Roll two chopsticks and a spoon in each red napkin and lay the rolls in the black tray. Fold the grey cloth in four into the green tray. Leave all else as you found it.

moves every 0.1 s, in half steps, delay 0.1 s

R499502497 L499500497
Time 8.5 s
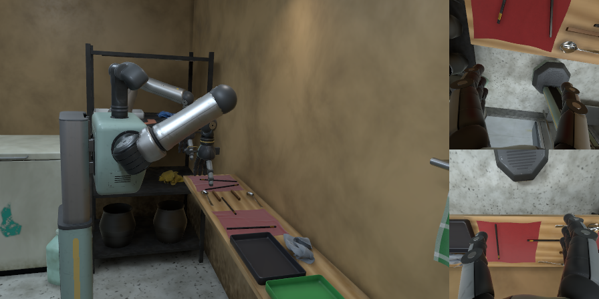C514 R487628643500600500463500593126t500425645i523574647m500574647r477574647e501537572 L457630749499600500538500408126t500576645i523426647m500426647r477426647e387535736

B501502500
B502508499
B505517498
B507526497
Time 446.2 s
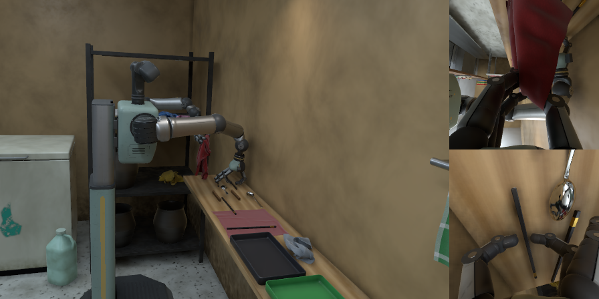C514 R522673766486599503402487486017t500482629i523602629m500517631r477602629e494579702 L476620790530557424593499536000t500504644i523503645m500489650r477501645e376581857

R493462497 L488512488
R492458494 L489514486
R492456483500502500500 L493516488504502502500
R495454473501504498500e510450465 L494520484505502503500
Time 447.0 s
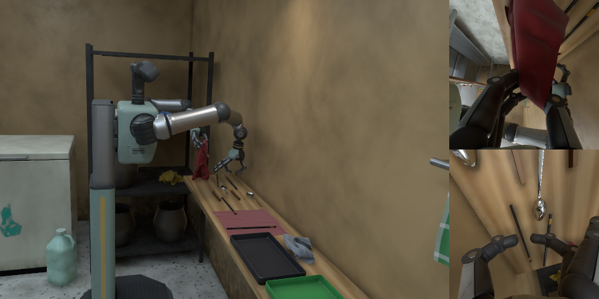C514 R521655754490600503401491492017t500482629i523602629m500517631r477602629e498564688 L474628785526565428594499533000t500504644i523503645m500489650r477501645e379581858

R502468421499514497500e506458421 L500526476517504506500
R501478423499514497500e505474425 L500526476515502505500
R504488422499516497500 L502526477515500505500
R506494427498516499500 L503524475514500504500
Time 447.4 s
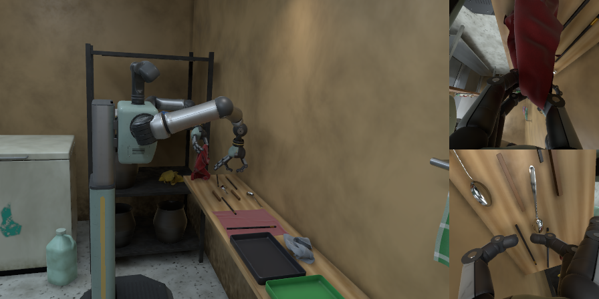C514 R522648735494600504400494505017t500482629i523602629m500517631r477602629e501555665 L474635780521575438595500531000t500504644i523503645m500489650r477501645e390578857

R506496427498518499500 L502524472514500504500
R505496425501520498500 L501528474514500504500
R506496421501520498500 L502526472514500504500
R505498418498522499500 L503526470512500503500
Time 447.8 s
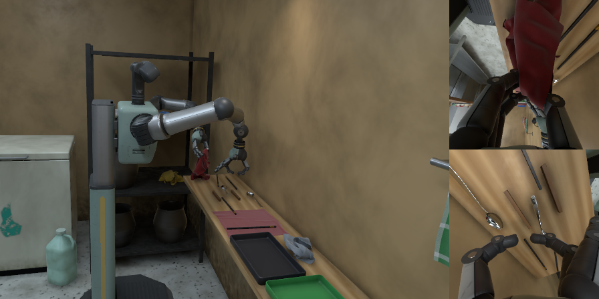C514 R524647721496600505402495518017t500482629i523602629m500517631r477602629e501555653 L475640775518581444595500531000t500504644i523503645m500489650r477501645e397577857

R507498419498524499500 L503526470512500503500
R508498422500524500500e485498433 L505526471512500503500
R507498419500524500500e480492435 L505524471512500503500
R507500419500524500500e475484442 L505524471512498503500
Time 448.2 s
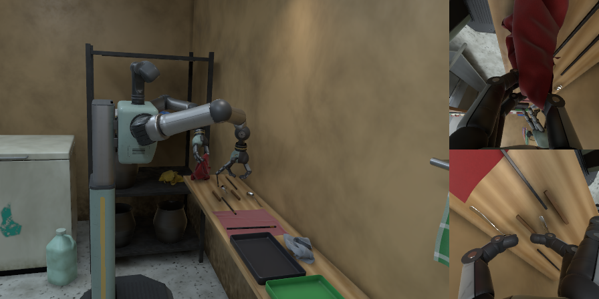C514 R526646704497600505407496536017t500482629i523602629m500517631r477602629e499556637 L476645769516586452595500530000t500503644i523503645m500489650r477501645e408575854

R509500420500526500500e473490441 L503524470512498503500
R509498420500526500500e475502442 L503524470510500502500
R509500420497524501500 L504524473510500502500
R511500421497524501500 L506524474509500504500e550488475
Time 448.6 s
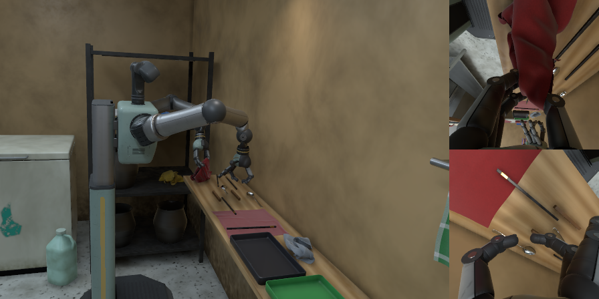C514 R528646686498600505415496553017t500482629i523602629m500517631r477602629e493554623 L477650763514590459595500531000t500503644i523503645m500489650r477501645e419574850

R512500424500524500500 L505522476507500503500
R510500427500522500500 L507518477508500502500
R510504427499522502500 L504518478508500502500
R513508426499522502500 L504520478506500501500
